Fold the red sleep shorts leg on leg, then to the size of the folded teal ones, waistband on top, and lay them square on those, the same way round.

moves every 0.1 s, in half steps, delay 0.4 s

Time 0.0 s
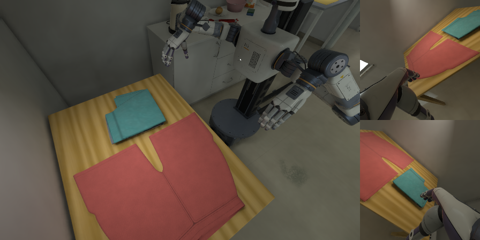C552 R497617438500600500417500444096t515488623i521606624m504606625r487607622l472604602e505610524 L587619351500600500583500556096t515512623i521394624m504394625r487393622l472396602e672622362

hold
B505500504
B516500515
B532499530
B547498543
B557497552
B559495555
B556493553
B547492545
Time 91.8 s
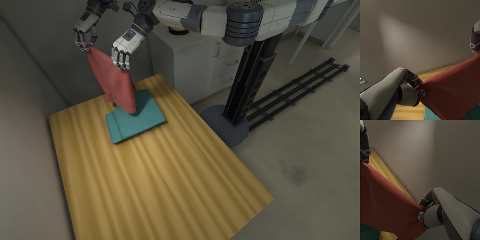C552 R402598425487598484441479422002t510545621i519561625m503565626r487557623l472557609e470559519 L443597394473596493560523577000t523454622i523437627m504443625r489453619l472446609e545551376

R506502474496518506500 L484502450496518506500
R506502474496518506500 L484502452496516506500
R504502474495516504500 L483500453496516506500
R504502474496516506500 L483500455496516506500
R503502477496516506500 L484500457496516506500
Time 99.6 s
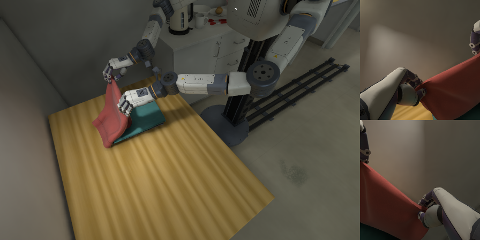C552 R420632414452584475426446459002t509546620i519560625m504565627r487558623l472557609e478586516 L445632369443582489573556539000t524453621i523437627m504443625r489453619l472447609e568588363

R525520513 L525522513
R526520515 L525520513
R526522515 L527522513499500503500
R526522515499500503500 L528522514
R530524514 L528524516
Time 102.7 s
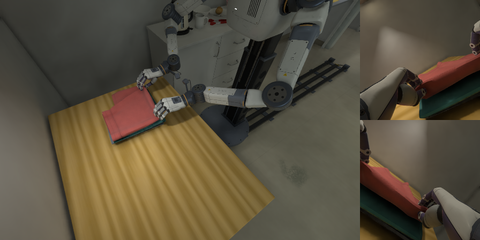C552 R450658430447580472430440461002t509546620i519560625m504565627r487558623l472557609e489601530 L475657385438578487569562538000t524453621i523437627m504443625r489453619l472447609e591607364

R512506504 L510504502
R510506502500502500500 L510504502
R507504501 L509504501
R504500500
hold
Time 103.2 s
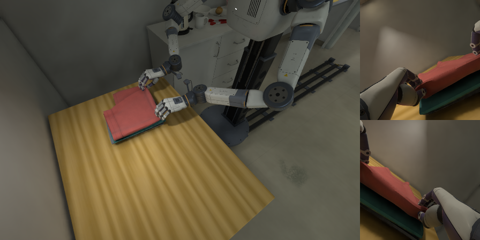C552 R453658431448581472429441462002t509546620i519560625m504565627r487558623l472557609e489602531 L477658386438578487569562538000t524453621i523437627m504443625r489453619l472447609e592607364

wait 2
Rt511528484i500477491m501485494 Lt497471482i496528488m501510495r499499500l500499500
Rt508514494i501486495m501489496r501499499l500503500 Lt495486493i497519493m500505497r499494501l500495500
Rt507495502i502496499m500494498r501502499l500505500 Lt492506501i497507497m500499499r499490502
Rt507488504i503500500m500496499r501503499l500506500 Lt491513503i497503498m500497500r500489502l500492500
Rt506488503m500496498r500503499 L500500500t492513502r500492501
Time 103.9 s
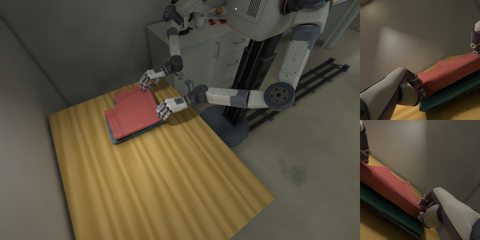C552 R454659431448581473429441462002t509546620i519560625m504565627r487558623l472557609e490603531 L478659386438578487569562538000t524453621i523437627m504443625r489453619l472447609e593608364

Rt504492502m500497499r500501499 Lt494509501
Rt503490500i500505499m500503499r500505500l500505500 Lt496511500i500495500m500495500r500493500l500493500
Rt502492500i500505500m500504500
Rt500497499m500504500 Lt500504500
Rt498502499 Lt502498500
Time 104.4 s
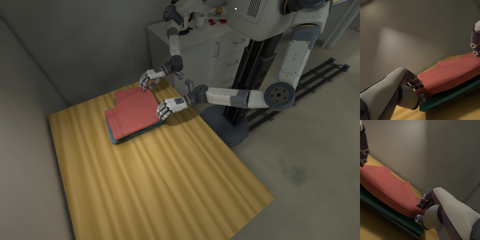C552 R454659431447581473429441462012t514534624i521560626m504561626r488561622l472563609e490603531 L478659386438578487569562538011t516466624i521440625m504440625r488441621l472439609e593608364

Rt498499500i500505500m500506500r500505500l500505500 Lt502501500i500495500m500495500r500495500l500495500
L500498500i500495500m500495500
R500498500t500493500i500509500m500509500r500509500l500509500 Lt501507500i500491500m500491500r500491500l500491500
R500496500t500494500 L500496500
R500494500t500491500i500509500m500509500r500509500l501507500 L500494500t501509500i500491500m500491500r500491500l500491500
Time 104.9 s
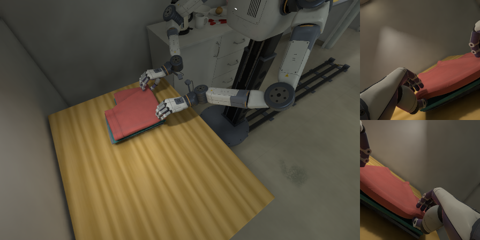C552 R454659431447581473429441462026t515526624i521567626m504566625r488567622l472569609e490603531 L478659386438578487569562538026t514475624i521434625m504434625r488433621l472431610e593608364

R500494500t500493500l501506500 L500494500
R500494500t500491500i500509500m500509500r500509500l500509500 L500494500t500509500i500491500m500491500r500491500l500492500
R501494502t500493500l500505500 L501496502l501496500
R501494502t500491500i500508500m500508500r500508500l500508499 L503494501t500508500i500492500m500492500r500492500l500493499
R503496501t500494500 L503494501t500506500
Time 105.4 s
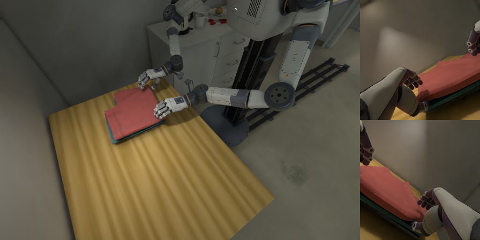C552 R454658431448581473429441462046t515516624i521578626m504578625r488578622l473579609e490603531 L478658386438578487569562538047t515484624i521422625m504422625r488421622l472419610e593608364

R503496501 L503494501l500497499
R503496503 L503496501l500499500
R503496503 L505496502i500499500
R506496504 L506496504
R508494503 L507494506
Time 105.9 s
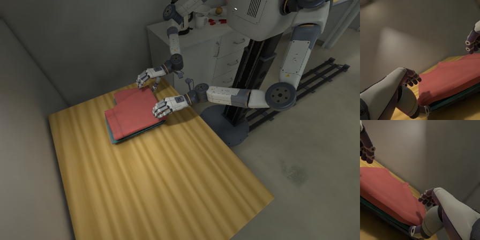C552 R454657431447581473429441462069t515505625i521589626m504589625r488589622l473591608e490603531 L478656386438578487569562538068t515495625i521412625m504412625r488411622l472409609e594607363

R508494503e494494502 L506494504
R506494504 L508494503
R506496504 L508496503
R508496503 L506496504e501492493
R508496503 L506496504
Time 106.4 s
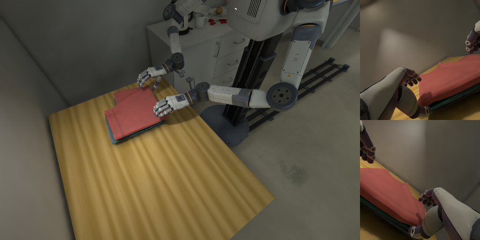C552 R456656432447581473429441462070t515504624i521589626m504589625r488589622l473592608e490602532 L479655387438578487569562538070t515496625i521411625m504411625r488410622l472408608e595607363

R506494504 L505494502
R505496502 L505494502
R504496500
R503498501 L503498501
hold
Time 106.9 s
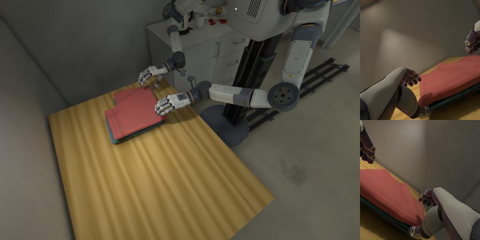C552 R457654433447581473429441462070t515504624i521589626m504589625r488589622l473592608e489601533 L481654388438578487569562538070t515496625i521411625m504411625r488410622l472408608e595606362

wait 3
R500494500e500494500 L500494500e500492500
R500482500e500482500 L500482500e500482500
R500468500e500468500 L500468500e500468500
R500456500e500458500 L500456500e500458500
R500446500e498450501 L500446500e501450497
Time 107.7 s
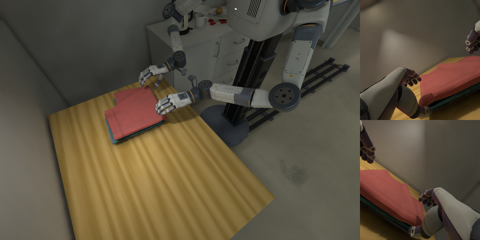C552 R458654433448581473429441462070t515504624i521589626m504589625r488589622l473592608e489601534 L482653388438578487569562538070t515496625i521411625m504411625r488410622l472408608e596606361

R500440500e497448503 L500440500e500448496
R500448500e498452501 L500448500e501452497
R500454500e500454500 L500452500e500454500
R500458500e500456500 L500456500e500454500
R500454500e500454500 L498454501e500454500
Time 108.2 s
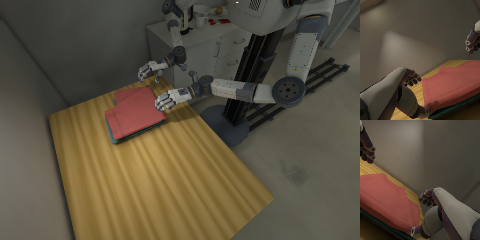C552 R458644433447581473429441462070t515504624i521589626m504589625r488589622l473592608e489591534 L482644388438578487569562538070t515496625i521411625m504411625r488410622l472408608e596596361

R500452500e500454500 L500452500e500454500
R500456500e500454500 L500456500e501456502
R500456500e502454499 L500456500e500454500
R500454500e500454500 L500454500e500452500
R500454500e500454500 L500454500e500452500
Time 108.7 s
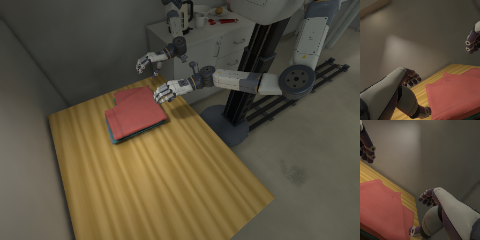C552 R458634433448581473429441462070t515504624i521589626m504589625r488589622l473592608e489582534 L482633388438578487569562538070t515496625i521411625m504411625r488410622l472408608e596587361

R500452500e500452500 L500452500e500452500
R500454500e500454500 L500454500e500454500
R500452500e500454500 L500452500e500454500
R500458500e502456499 L500458500e501456502
R500468500e503460497 L500470500e500460504
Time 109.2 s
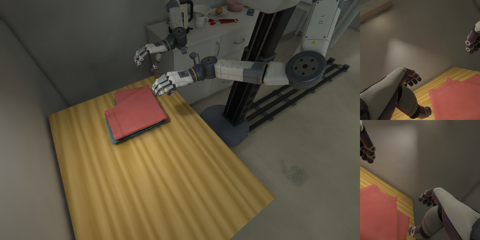C552 R458622433448581473429441462070t515504624i521589626m504589625r488589622l473592608e489571534 L482622388438578487569562538070t515496625i521411625m504411625r488410622l472408608e596575361

R500484500e503476497 L500484500e500474504
R500496500e501490497
L500500500
hold
hold
